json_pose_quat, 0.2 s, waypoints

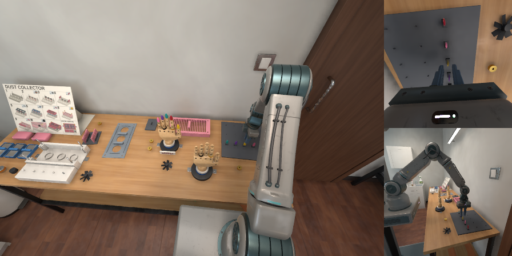R 574 -97 71, 0 0 -100, -100 1 0, 20. Base. Camera 2 158 785, 66 7 -75, 10 -99 0
{"arm": {"position": [0.574, -0.097, 0.071], "rotation": [0.000, -0.704, 0.710, 0.002], "gripper": 0.020}, "base": [0.000, 0.000, 0.000]}

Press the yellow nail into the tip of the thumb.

{"arm": {"position": [0.574, -0.096, 0.050], "gripper": 0.019}, "base": [0.000, 0.000, -0.001]}
